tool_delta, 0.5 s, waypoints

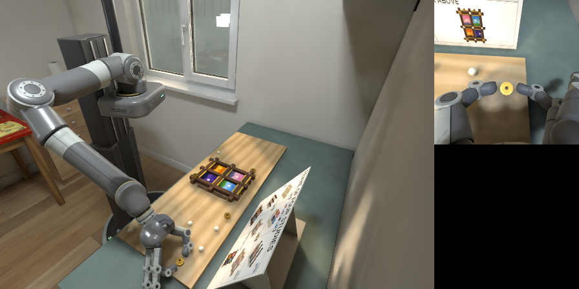R -110 704 397, 58 73 -37, -53 -1 -85, 36, tips 0 -30 157, 30 124 157, 0 29 160, -30 125 157. Base. Camera 729, 0 54 84, 100 -1 0

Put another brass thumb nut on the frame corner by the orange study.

R497500496500500500480t500505499i500497503m500491497r500495504 B500500500
